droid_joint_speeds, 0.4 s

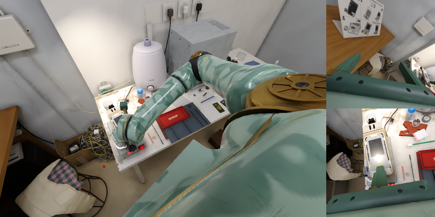R joints 70 40 -104 123 56 -102 -42, 422 -166 131, 53 -11 -84, -20 -98 0, 0. L joints -7 116 -82 135 -59 -86 28, 239 457 247, 91 -6 -41, 10 -93 36, 110. Torso joints 375. Base. Head -46 51. Camera 106 -54 655, 43 -45 -78, -72 -69 0

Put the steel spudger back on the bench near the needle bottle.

[-0.13, 0.42, -0.11, 0.37, -0.34, -0.15, 0.25, 0.75, 0.00, 0.00, 0.00, 0.00, 0.00, 0.01, 0.00, 0.00, 0.000, 0.000, 0.000, 0.000, 0.00, 0.00]
